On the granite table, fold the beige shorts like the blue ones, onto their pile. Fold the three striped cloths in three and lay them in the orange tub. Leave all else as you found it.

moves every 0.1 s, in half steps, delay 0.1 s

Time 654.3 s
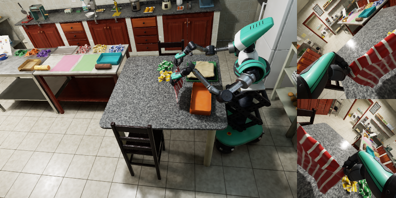C543 R538757634486599500401486505000t514546621i522556625m503555625r487549621l473552609e623757682 L524757566487599504594513467000t519451621i519440626m504448623r487449622l473447609e611759517

hold
hold
R502498501
hold
hold
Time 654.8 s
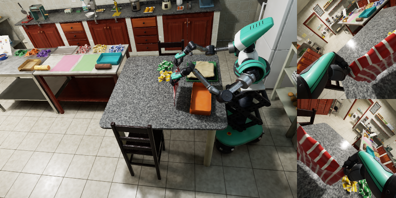C543 R538757634486599500401486505000t514546621i522556625m503555625r487549621l473552609e623757682 L524757566487599504594513467000t519451621i519440626m504448623r487449622l473447609e611759517

hold
hold
hold
hold
hold
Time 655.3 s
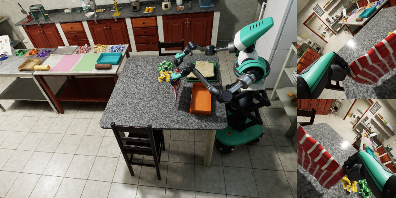C543 R538757634486599500401486505000t514546621i522556625m503555625r487549621l473552609e623757682 L524757566487599504594513467000t519451621i519440626m504448623r487449622l473447609e611759517

hold
hold
hold
hold
hold
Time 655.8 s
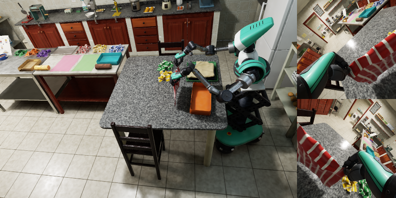C543 R538757634486599500401486505000t514546621i522556625m503555625r487549621l473552609e623757682 L524757566487599504594513467000t519451621i519440626m504448623r487449622l473447609e611759517

hold
hold
hold
hold
hold
